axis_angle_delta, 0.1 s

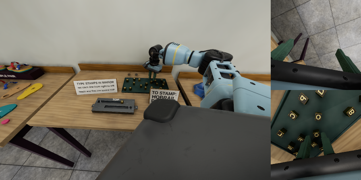R 427 -621 58, 1 -1 -100, 100 -6 1, 27. L 419 285 313, 0 0 -100, 0 100 0, 110. Base. Head -52 41. Camera 164 -66 462, 46 -59 -66, -79 -61 0

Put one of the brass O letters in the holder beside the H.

right position: 0.0 0.1 -0.1; rotation: -0.74 -0.33 -0.59 0.1
left position: 0.0 0.0 0.0
base: 0.0 0.0 0.0
head: 0.1 0.0
